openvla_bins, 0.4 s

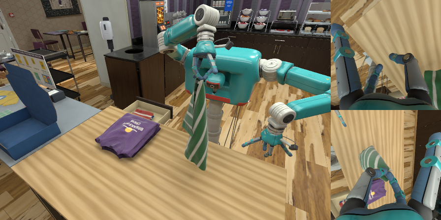R 141 -121 650, -3 99 11, -98 -1 -18, 0, tips 0 -4 121, 96 0 108, 0 9 122, -95 0 110. L 456 191 794, 3 83 56, -30 54 -79, 24, tips 0 19 123, 95 0 110, 0 -19 123, -96 0 108. Base. Camera 1590, -2 -83 -55

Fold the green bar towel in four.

140 131 127 128 81 121 0 128 128 128 128 128 128 128 128 128 128 128 128 128 128 128 128 128 128 50 128 128 128 128 128 128 128 128 128 128 128 128 128 128 128
